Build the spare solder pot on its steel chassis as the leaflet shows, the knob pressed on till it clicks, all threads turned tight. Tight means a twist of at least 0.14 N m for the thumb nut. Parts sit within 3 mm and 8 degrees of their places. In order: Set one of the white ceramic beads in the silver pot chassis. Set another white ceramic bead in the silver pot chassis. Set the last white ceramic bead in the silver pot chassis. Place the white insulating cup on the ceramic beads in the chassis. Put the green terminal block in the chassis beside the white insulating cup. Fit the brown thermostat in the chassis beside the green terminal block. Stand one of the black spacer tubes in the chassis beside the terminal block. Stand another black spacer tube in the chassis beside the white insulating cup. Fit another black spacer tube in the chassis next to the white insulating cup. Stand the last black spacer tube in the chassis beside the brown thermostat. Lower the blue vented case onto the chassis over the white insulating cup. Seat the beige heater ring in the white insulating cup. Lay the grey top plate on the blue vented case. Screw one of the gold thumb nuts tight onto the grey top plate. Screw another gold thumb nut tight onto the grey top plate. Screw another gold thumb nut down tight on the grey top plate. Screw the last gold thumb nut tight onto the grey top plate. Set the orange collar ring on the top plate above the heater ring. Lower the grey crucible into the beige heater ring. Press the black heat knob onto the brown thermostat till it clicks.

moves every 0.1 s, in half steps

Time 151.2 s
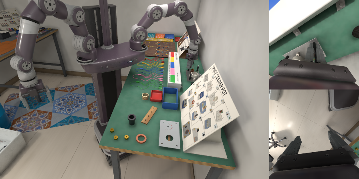C536 R379640409500600501587499550094e401529447 L610664552499600500577501564011e570549545

L499504502500500500509
hold
hold
L498498499
hold
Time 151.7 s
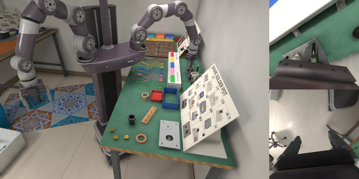C536 R379640409500600501587499550094e401529447 L610664552499600500577501564020e570550545

hold
hold
L499478502
L498456499
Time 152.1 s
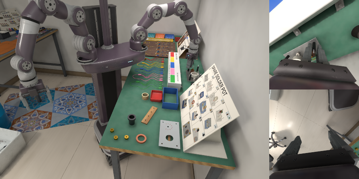C536 R379640409500600501587500550094e401529447 L610661552499600500577501564020e570549545

L494432494
L488420485500502500500
L468438456500512500500
L450468430500520500500
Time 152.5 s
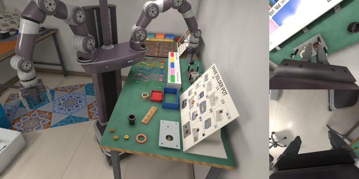C536 R379640409500600501587500550094e401529447 L605647545500600500580500560020e563537541

L442488416500524500500
L440496415499524502500
L439500414499524502500
L437502413499524502503
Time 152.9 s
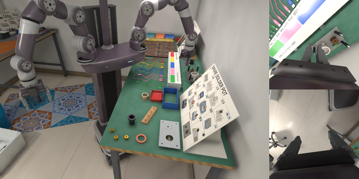C536 R379640409500600501587500550094e401529447 L592647527500600501590500544020e555531531

L437502413499524502500
L439500414497522501500
L439500414497524501500
L437500413499524502500
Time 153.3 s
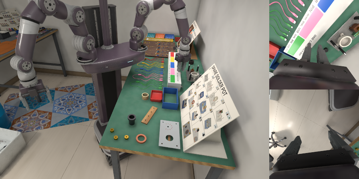C536 R379640409500600501587500550094e401529447 L579647508500600501596500528023e548528520

L437500413498522503500
L439500414496524502500
L439502414497524501500
L440500412497524501500
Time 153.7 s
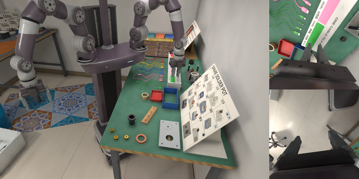C536 R379640409500600501587500550094e401529447 L566647489500600501599500511023e541527509

L437500413498524503500
L437500413498524503500
L438500411497522501500
L439502414497522501500
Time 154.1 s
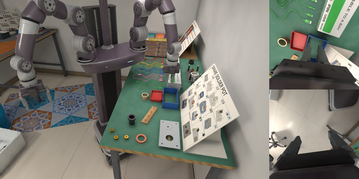C536 R379640409500600501587499550094e401529447 L552647471501600502600500494023e533528498

L444514424496522502500
L452528437498518503500
L472534461499510502500
L491532485
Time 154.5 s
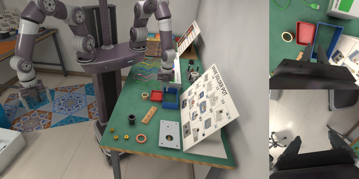C536 R379641409500600501587499550094e401529447 L544653459500600502599500483023e529533488

L498520499
L499506502
hold
hold
hold
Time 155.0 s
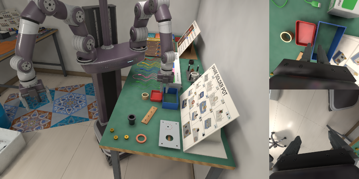C536 R379640409500600501587499550094e401529447 L544655459500600501599500483023e530535487

hold
hold
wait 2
L501510503
L501524503
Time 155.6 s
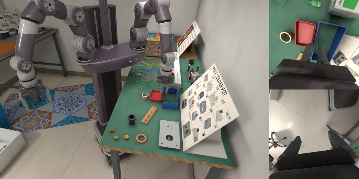C536 R379640409500600501587499550094e401529447 L544657459500600501599500483023e530536486

L501534503
L501536503
L501532503
L501522503
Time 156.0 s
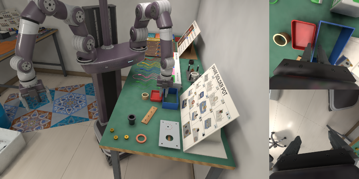C536 R379640409500600501587499550094e401529447 L544664459500600501599501483023e532541483

L501510503
L501502503
hold
hold
L499498502500502500493
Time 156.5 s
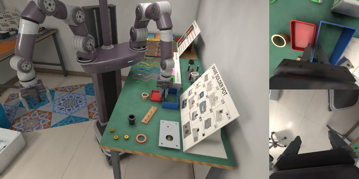C536 R379640409500600501587499550094e401529447 L544665459500600501599500483023e532542482

hold
L501498503499500502494
hold
L502498501498500499497
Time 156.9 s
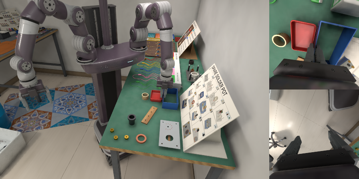C536 R379640409500600501587499550094e401529447 L544665459499600501598501483010e533542482

hold
L499500502500500500497
hold
L501502503
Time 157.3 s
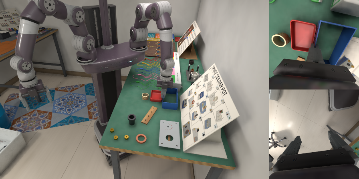C536 R379640409500600501587499550094e401529447 L544665459500600500598500482002e532542482

hold
hold
L501482503500500500504
L501458503
L501428503
